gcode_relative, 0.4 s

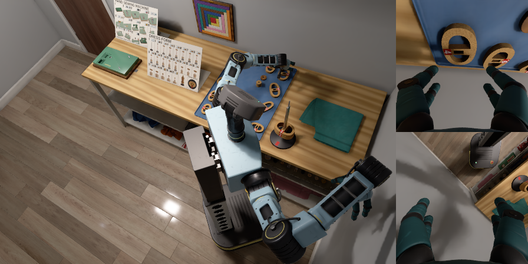R 334 -345 490, 0 1 -100, 0 100 1, 112, tips 19 -66 131, 19 66 131, -19 66 131, -19 -66 131. L 561 608 79, 37 46 -81, -78 63 0, 84, tips 19 50 131, 19 -50 131, -19 -51 131, -19 50 131. Base. Camera -82 -547 1504, 0 53 -85, 95 -26 -16

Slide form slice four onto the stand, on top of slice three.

T1 G91 G1 X-1.0 Y3.6 Z1.1
T2 G91 G1 X-0.8 Y2.3 Z-1.0 A0.1 B0.2 C0.0 S84.5
M100 (base) 0.8 -0.2 -0.4
